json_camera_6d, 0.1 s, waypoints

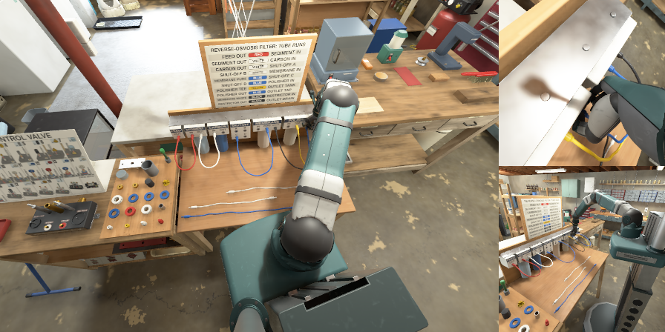R 301 -204 1047, -57 38 72, 82 22 53, 1, tips 16 34 107, 19 56 110, 7 45 63. Base. Head -18 58. Camera 980, 0 -53 -85
{"arm": {"position": [0.301, -0.204, 1.047], "rotation": [-0.042, -0.898, 0.439, 0.818, 0.222, 0.531], "gripper": 0.001, "thumb": [0.016, 0.034, 0.107], "index": [0.019, 0.056, 0.110], "middle": [0.007, 0.045, 0.063]}, "base": [0.000, 0.000, 0.000], "head": [-0.314, 1.017]}

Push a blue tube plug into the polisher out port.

{"arm": {"position": [0.302, -0.206, 1.045], "rotation": [-0.045, -0.900, 0.434, 0.817, 0.217, 0.534], "gripper": 0.002, "thumb": [0.016, 0.032, 0.107], "index": [0.018, 0.058, 0.110], "middle": [0.007, 0.045, 0.063]}, "base": [0.000, 0.000, 0.000], "head": [-0.325, 1.011]}
